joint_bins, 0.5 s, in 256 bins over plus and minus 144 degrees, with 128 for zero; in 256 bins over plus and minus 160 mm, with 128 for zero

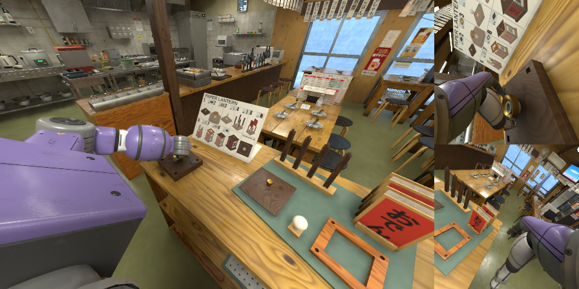R joints 84 88 -37 121 -97 82 -148, 421 -361 355, 0 0 -100, 100 0 0, 96, tips 15 -12 123, 21 106 124, 4 106 125, -13 107 122. L joints 64 79 -72 97 21 -63 53, 433 564 63, -19 55 -81, -95 -33 -1, 32, tips 14 -14 124, 14 -78 125, 6 -45 63, -10 -43 55. Torso joints 473. Base. Head 40 37. Camera 132 56 557, 61 51 -60, 65 -76 0

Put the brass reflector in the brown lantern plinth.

128 128 128 128 128 128 128 255 128 128 128 128 128 128 128 128 128 128 128 128 127 127 128 127 127 129 129 46 129 127 128 128 128 128 128 128 128 128 128 128 128 128 128 128 128 128
